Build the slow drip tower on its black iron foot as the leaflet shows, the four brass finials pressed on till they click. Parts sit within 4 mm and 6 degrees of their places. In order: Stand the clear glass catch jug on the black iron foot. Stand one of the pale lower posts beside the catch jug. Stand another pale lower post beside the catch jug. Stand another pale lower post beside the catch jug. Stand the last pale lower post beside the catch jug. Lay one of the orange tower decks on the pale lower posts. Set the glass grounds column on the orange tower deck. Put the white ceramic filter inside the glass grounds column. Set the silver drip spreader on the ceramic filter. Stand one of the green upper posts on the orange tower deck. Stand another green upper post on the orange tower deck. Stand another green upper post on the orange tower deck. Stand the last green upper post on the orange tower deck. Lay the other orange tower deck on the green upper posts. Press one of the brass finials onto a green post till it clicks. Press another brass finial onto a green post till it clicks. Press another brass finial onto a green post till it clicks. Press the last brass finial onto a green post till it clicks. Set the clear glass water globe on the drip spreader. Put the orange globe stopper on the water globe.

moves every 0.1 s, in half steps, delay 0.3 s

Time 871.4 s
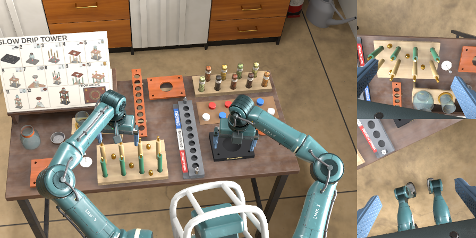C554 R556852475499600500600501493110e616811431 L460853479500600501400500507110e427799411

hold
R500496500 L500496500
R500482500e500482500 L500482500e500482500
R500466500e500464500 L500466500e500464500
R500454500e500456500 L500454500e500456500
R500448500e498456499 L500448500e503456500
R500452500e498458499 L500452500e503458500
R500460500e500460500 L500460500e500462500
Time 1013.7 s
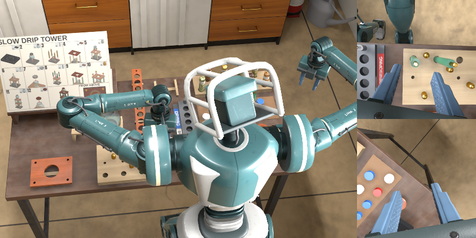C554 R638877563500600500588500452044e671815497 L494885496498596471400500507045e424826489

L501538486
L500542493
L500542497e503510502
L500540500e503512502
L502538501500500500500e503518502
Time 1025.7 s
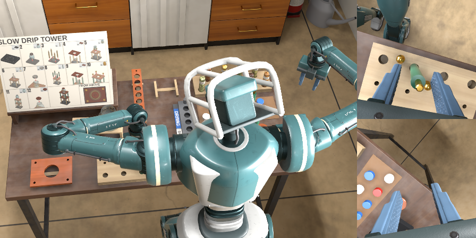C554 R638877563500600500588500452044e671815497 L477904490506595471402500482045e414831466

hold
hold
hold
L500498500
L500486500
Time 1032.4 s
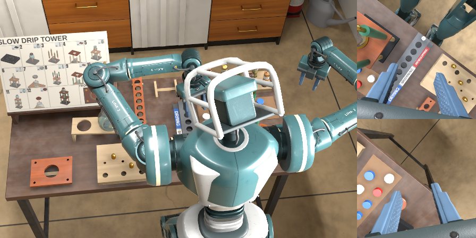C554 R638877564500600500588500452044e671815497 L523852510512597481415500448054e443809508

L405540493505474504500
L405540493504474505500
L405542493502474507500
L405540493501474506500
L404540495502474504500
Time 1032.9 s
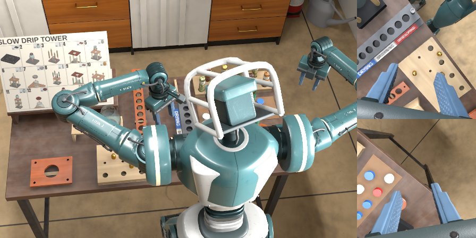C554 R638877563500600500588500452044e671815497 L493865509513599489433501426054e418819478

L402540494504474505500
L403540492502474507500
L405540493502474507500
L404540495502474507500
L403540492502474507500
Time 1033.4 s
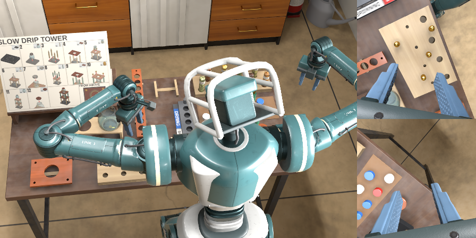C554 R638877563500600500588500452044e671815497 L466876507511599494453500412054e411823451

L403540492502474504500
L405540493502474504500
L403540492501474506500e504502471
Re502504501 L403540492500474507500e504506478
L403540492501474508500
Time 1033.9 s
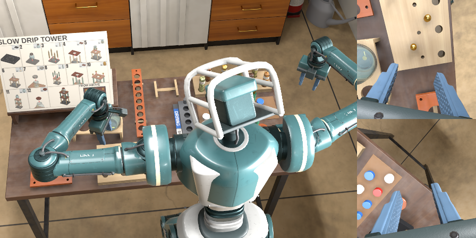C554 R638877563500600500588500452044e671815497 L439888505508600498477500403054e412822435

L404538495502474507500
L410538493501476506500
L424532495499480504500
L445522496500486503500
L467514497500490503500
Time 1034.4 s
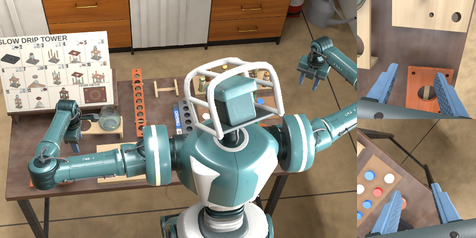C554 R638877563500600500588500452044e671815497 L412899504502600500502500400054e413822432

L486506499
L497502500
hold
hold
L494508498
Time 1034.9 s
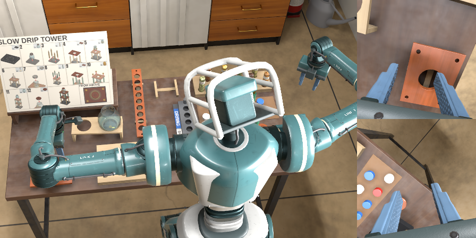C554 R638877563500600500588500452044e671815497 L401904503500600500512500401054e412823433

L485520496
L472536497
L462548494
L458554493500502500500
L460556493
L472550494
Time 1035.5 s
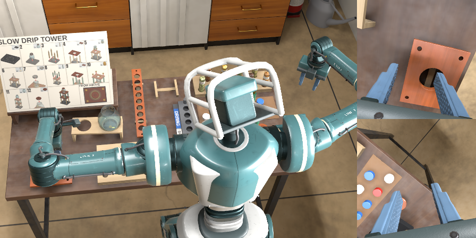C554 R638877563500600500588500452044e671815497 L398908502500600500512500401054e412823435

L485542496
L496534499
L499524502
L500512500
hold
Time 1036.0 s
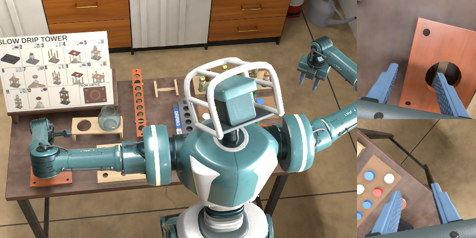C554 R638877563500600500588500452044e671815497 L389923501500600500511500401054e411826443

hold
L500500500
L500500500500500500460
L500500500500500500460
L500500500500500500460
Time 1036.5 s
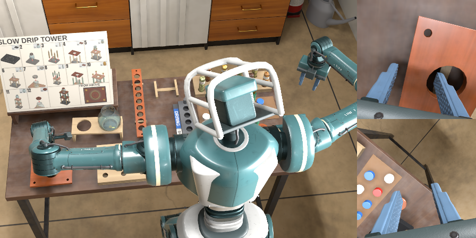C554 R638877563500600500588500452044e671815497 L389926501500600500511500401054e411826444

L500500500500500500460
L500500500500500500465
hold
L500498500
L500488500
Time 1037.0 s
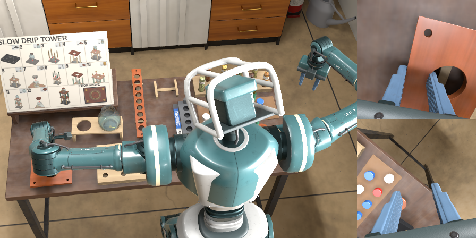C554 R638877563500600500588500452044e671815497 L389926501500600500511500401030e411826444

L502472501
L519452504
L543438510
L566438512
L584442515
L588444516
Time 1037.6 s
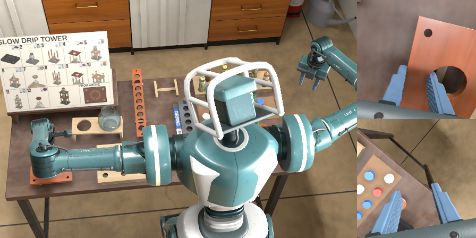C554 R638877563500600500588500452044e671815497 L391920501500600500511500401029e411825441

L590446517
L591446516
L591446516
L591444516
L590444517
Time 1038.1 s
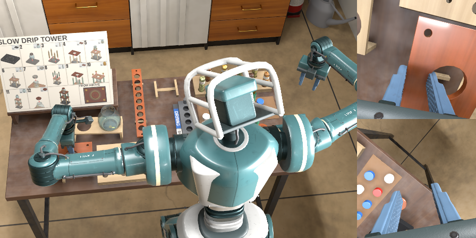C554 R638877563500600500588500452044e671815497 L413903505500600500512500401029e412822434

L590446517
L591446516
L591446516
Re498500499 L590446517e498494566
L590446517e502488577
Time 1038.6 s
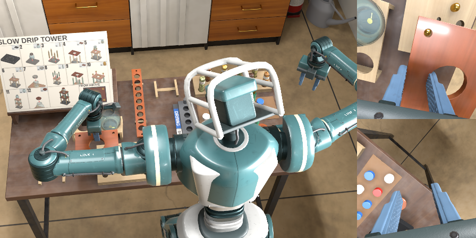C554 R638877563500600500588500452044e671815497 L438888509500600500512500401029e412823440

L590444517e509484582
L591446516e514482588
L591446516e522478594
L590444517e529470594
L590444517
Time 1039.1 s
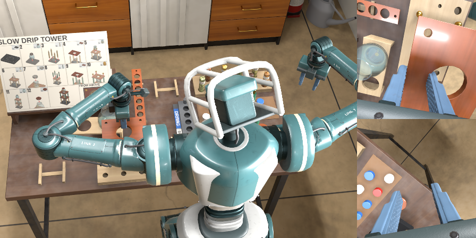C554 R638877563500600500588500452044e671816497 L466871514500600500512500401029e413820464

L591446516
L591450516
L594454518498498499500
L598462519
L601472519e577464573
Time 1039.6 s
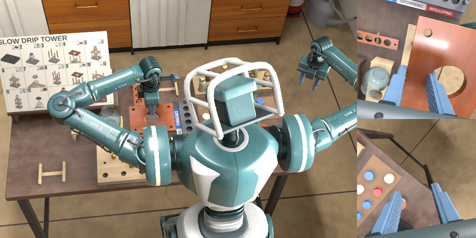C554 R638877563500600500588500452044e671816497 L489857518500600500512500401029e422812485

L601482519e583466565
L603492520
L606498520
L606500520
L603502520
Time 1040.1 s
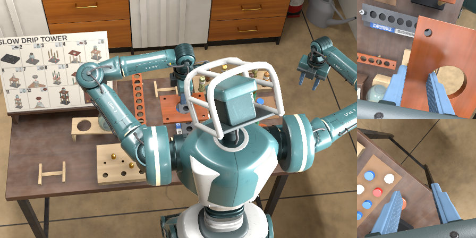C554 R638877563500600500588500452044e671816497 L516848522499600500513500401029e444803507

L596502520
L585502517
L563502513
L537500508
L514500505
